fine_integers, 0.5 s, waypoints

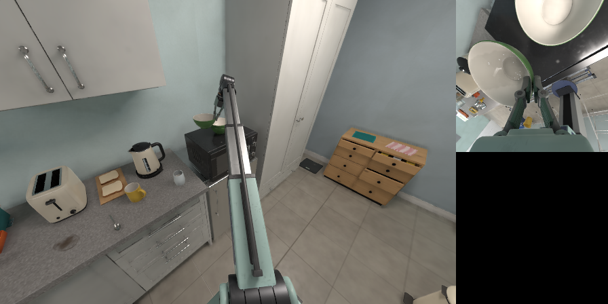R 801 -418 385, 19 28 -94, -61 -72 -33, 5. Base. Head -39 35. Camera 23 114 780, 63 -52 -58, -63 -77 0
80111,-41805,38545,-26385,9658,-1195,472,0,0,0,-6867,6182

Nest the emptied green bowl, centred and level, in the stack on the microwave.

84476,-56251,37404,-25584,11627,-1478,11,0,10,0,-6859,6185
